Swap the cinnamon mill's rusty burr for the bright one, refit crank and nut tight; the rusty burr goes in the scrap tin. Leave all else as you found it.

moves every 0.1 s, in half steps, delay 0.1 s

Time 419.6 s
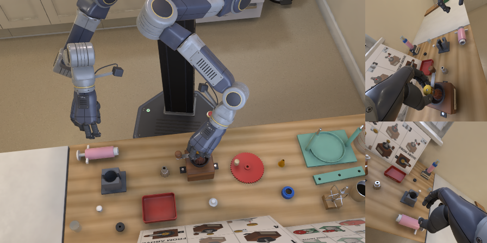C560 R430733384500600500498500400032t515523624i523570625m506570625r490540566l479539560e394736453 L511747372499600501559500581020t514471624i524435625m506435625r490460558l479460552e474665437

L500498504498412498500r500499499l500499499e447538594
L500500502498424500500e462530579
L502500502500432500500e473530564
L502500502500438500500t502487496i499508498m500508497r500499499l500499499e482528549
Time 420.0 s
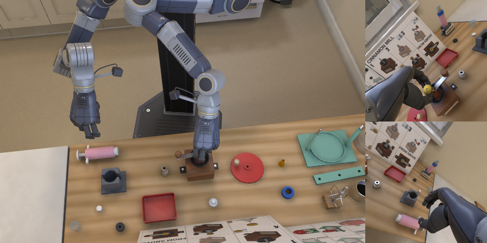C560 R430733384500600500498500400032t515523624i523570625m506570625r490540566l479539560e394736453 L511747372499600500497500600020t515470624i524435625m506435625r490459557l478459551e465671454

L500500502500442498500e487526541
L500500502500444498500
L500500500500442500500r499498499e492548525
L500500500500438500500e495552516
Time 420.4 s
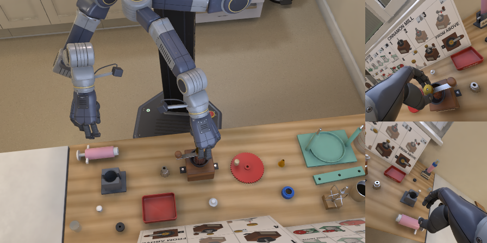C560 R430733384500600500498500400032t515523624i523570625m506570625r490540566l479539560e394736453 L511747372499600500454499589020t515470624i524435625m507435625r490458556l478458551e463678461

L500500502500438498500
L500500502500432500500e505550490
L502500500500418500500
L502500502500406500500e516530445
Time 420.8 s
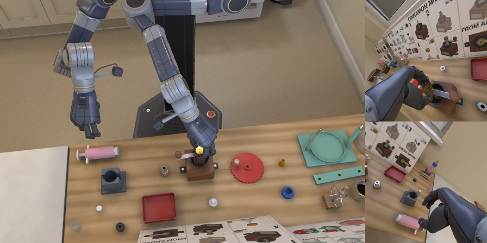C560 R430733384500600500498500400032t515523624i523570625m506570625r490540566l479539560e394736453 L511747372499600500416500555020t515470624i524435625m507436625r490457556l478458551e464688460

L502500502500398500500
L502500500500394502500e534498404
L502500502500392502500
L504500502500398502500e550482402
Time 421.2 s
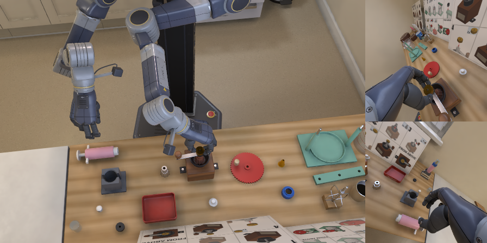C560 R430733384500600500498500400032t515523624i523570625m506570625r490540566l479539560e394736453 L511747372500600499402500479020t515471624i524435625m507436625r489457556l478458551e471689441

L504498502502438502500
L504498502502480502500
L502498502500496502500t501484496m499505498
hold
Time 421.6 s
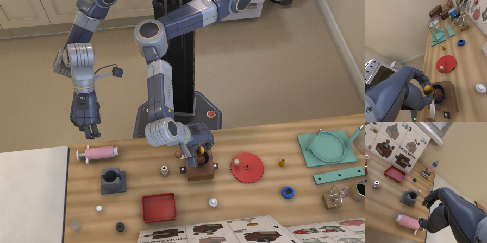C560 R430733384500600500498500400032t515523624i523570625m506570625r490540566l479539560e394736453 L511747372501600500417501444020t515472624i524436625m507437624r489457556l478458551e475687434

hold
Lt501488497i499505499m500504499
Lt501496499i500502499m500501499
Lt500501500i500499500m500499500
L502500502498508502500t500502500i500498500m500498500
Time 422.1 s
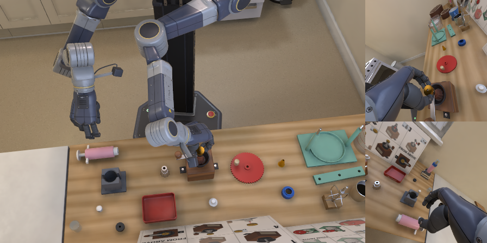C560 R430733384500600500498500400032t515523624i523570625m506570625r490540566l479539560e394736453 L511747372501600500417501444022t514473624i525435625m506436624r489457556l478458551e475687433

L502500502498546502500t500503500i500497500m500497500
L502500502500588500500t500503500i500496500m500496500e458514579
L500500504500606500500
L500498504500608500500m500498500r500502502l500501502e465504592
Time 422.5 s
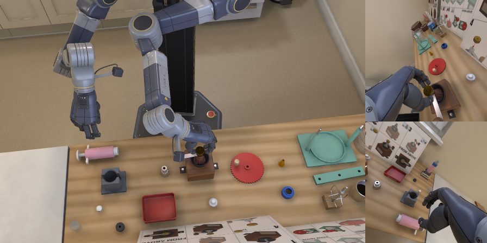C560 R430733384500600500498500400032t515523624i523570625m506570625r490540566l479539560e394736453 L511747372499600500400499495030t514476624i524431625m506432625r489457556l478458551e468690448

L502498500498606500500i500499500m500498500r500501504l500501503
L502498500498600500500t501500500i499499500r500502507l501502506e481474563
L502498500498588498500l501501503e487444537
L502500502498574500500r500500504e497448512
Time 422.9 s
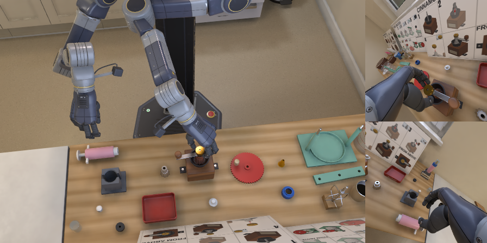C560 R430733384500600500498500400032t515523624i523570625m506570625r490540566l479539560e394736453 L511747372500600500424499564031t515477624i524430625m506430625r490459562l478460556e463683461

Re500502502 L502500502500566500500r500500502l500500502e498478504
Re498500500 L502498502498564500500r500500502e500506500
L502498502498564500500e503524492
L504498502498564500500r500500501l500500502
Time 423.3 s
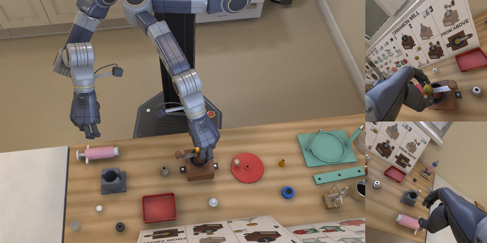C560 R430733384500600500498500400032t515523624i523570625m506570625r490540566l479539560e394736453 L511747372500600501464499593031t515477624i523430625m506430625r490459565l478460558e463682462

L502500500500568500500r500501501
L502500500500578500500
L502498500498586500500l501501501
L502498500498596502500e537524411
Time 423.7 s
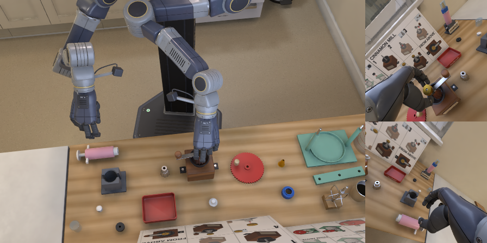C560 R430733384500600500498500400032t515523624i523570625m506570625r490540566l479539560e394736453 L511747372501600500521500598031t515477624i523430625m506430625r490460566l478460559e466688451

L502498502500604502500
L502498502500608502500e558518400
L504500502502608500500
L504500502502608500500e564516421
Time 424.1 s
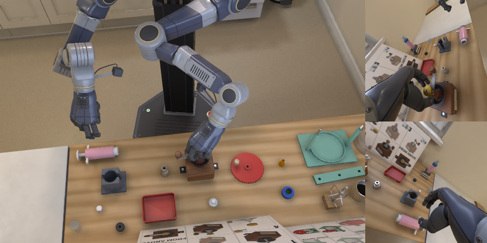C560 R430733384500600500498500400032t515523624i523570625m506570625r490540566l479539560e394736453 L511747371501600499585500552031t515477624i523430625m506430625r490460566l479461560e478693431

L502502504502608500500e558482430
L502500504502608502500e553446436
L502498504502608502500e548438448
L502496502500608500500e543442457
